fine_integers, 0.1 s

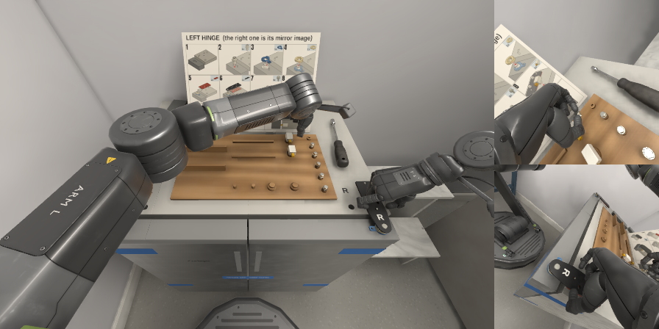R 377 -329 4, 3 -1 -100, 0 100 -1, 29, tips 15 17 108, 16 77 108, 6 45 63, -10 43 56, -22 42 51. L 620 -174 54, 9 -3 -100, -92 37 -9, 1, tips 17 -34 106, 19 -57 108, 6 -43 69, -10 -41 61, -21 -40 55. Base. Head 0 43. Camera 131 -4 464, 65 0 -76, 0 -100 0
37719,-32879,391,56,31096,-211,2886,1526,1709,10782,1627,7701,10775,630,4489,6308,-982,4299,5583,-2198,4180,5075,61958,-17449,5354,-17294,25571,-1198,107,1747,-3397,10625,1862,-5661,10812,644,-4347,6907,-972,-4111,6134,-2124,-4021,5542,0,0,0,14,7514

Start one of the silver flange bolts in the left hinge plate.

38002,-32228,2670,-78,31106,-63,1710,1727,2709,10682,1727,6701,10776,630,4389,7408,-982,3999,6583,-2098,3880,5975,59555,-11793,5429,-19522,23834,-1100,0,1750,-3626,10432,1946,-5193,10569,633,-4345,6965,-983,-4132,6173,-2090,-4020,5539,0,4,-2,8,7507
